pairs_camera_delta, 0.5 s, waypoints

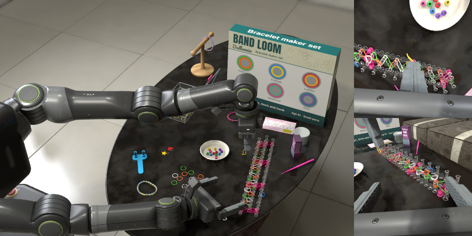R 141 212 1452, 80 -17 58, 58 50 -65, 110. L 215 85 1557, 11 81 58, 11 -59 80, 0. Camera 1123, -3 -77 -63

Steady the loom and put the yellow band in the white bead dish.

R: position x=+0 y=+1 z=+0 rotation rx=+0.1 ry=-0.3 rz=+0.2 | L: position x=-43 y=-13 z=+28 rotation rx=+0.0 ry=-14.3 rz=+7.7 grip=+3
